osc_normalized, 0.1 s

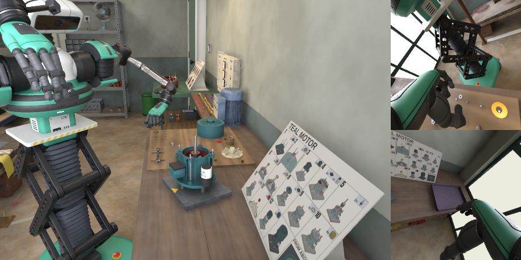R 461 -212 424, 0 0 -100, 100 0 0, 96, tips 15 -12 123, 21 106 124, 4 106 125, -13 107 122, -28 104 102. L 101 445 68, 0 -1 -100, 12 99 -1, 25, tips 16 -19 106, 17 -75 108, 6 -44 74, -10 -40 66, -22 -39 60. Base. Camera 1041 -469 539, -56 75 -35, 80 60 0

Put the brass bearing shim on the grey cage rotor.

[0.000, 0.000, 0.000, 0.000, 0.000, 0.000, -1.00, 0.000, 0.000, 0.000, 0.000, 0.000, 0.000, 0.000, 0.000, 0.000, 0.000, 0.000, 0.000, 0.000, 0.000, 0.000, -0.089, 0.079, -0.034, 0.001, -0.005, -0.099, 0.46, 0.000, 0.000, 0.000, 0.000, 0.000, 0.000, 0.000, 0.000, 0.000, 0.000, 0.000, 0.000, 0.000, 0.000, 0.000, 0.000, 0.000, 0.000]
